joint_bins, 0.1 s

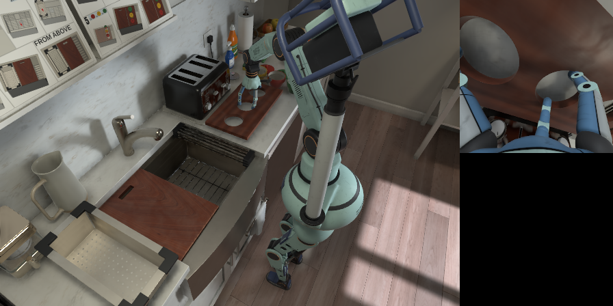R joints 35 39 88 2 50 -127, 460 -325 318, -1 -1 -100, -1 100 -1, 141, tips 0 -109 127, 38 50 151, -39 51 150. Torso joints 320. Base. Camera -115 861 1299, 35 -59 -73, -86 -50 -1

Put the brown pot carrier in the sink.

126 125 133 128 125 130 255 128 128 128 127 127 130 128 127 130 128 128 128 128
